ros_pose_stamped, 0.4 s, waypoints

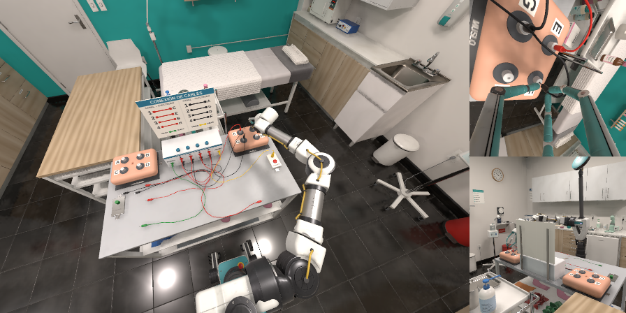R 897 -379 154, 62 0 -78, 78 -7 62, 17, tips 0 -26 200, 7 4 200, -8 5 201. Base. Camera 147 -28 974, 53 -15 -84, -27 -96 0
pose: {position: {x: 0.8973, y: -0.3789, z: 0.1538}, orientation: {x: 0.691, y: 0.643, z: 0.241, w: 0.225}}
gripper: {position: 0.0169}
thumb: {thumb_x: 0.0000, thumb_y: -0.0262, thumb_z: 0.1995}
index: {index_x: 0.0074, index_y: 0.0044, index_z: 0.2002}
middle: {middle_x: -0.0079, middle_y: 0.0054, middle_z: 0.2010}
base: {forward: 0.0000, left: 0.0000, turn_left: 0.000}

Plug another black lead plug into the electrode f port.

pose: {position: {x: 0.9019, y: -0.3822, z: 0.1453}, orientation: {x: 0.691, y: 0.643, z: 0.241, w: 0.224}}
gripper: {position: 0.0019}
thumb: {thumb_x: 0.0000, thumb_y: -0.0254, thumb_z: 0.1995}
index: {index_x: -0.0008, index_y: 0.0038, index_z: 0.1976}
middle: {middle_x: 0.0005, middle_y: 0.0036, middle_z: 0.1984}
base: {forward: 0.0000, left: -0.0001, turn_left: 0.000}
